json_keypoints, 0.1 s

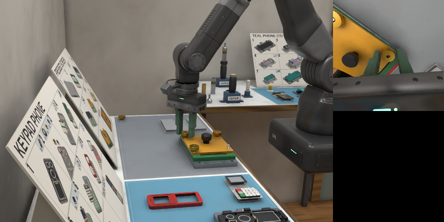R 467 -53 49, 0 0 -100, 67 -74 0, 33. Base. Camera 717 1020 424, -17 -95 -27, -99 17 2
{"arm": {"points": [466.8, -53.2, 169.1, 448.9, -33.8, 49.1, 484.2, -72.9, 49.1]}, "base": [0.0, 0.0, 0.000]}

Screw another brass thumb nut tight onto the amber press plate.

{"arm": {"points": [465.9, -53.2, 169.0, 440.8, -45.1, 49.1, 490.8, -61.6, 49.0]}}
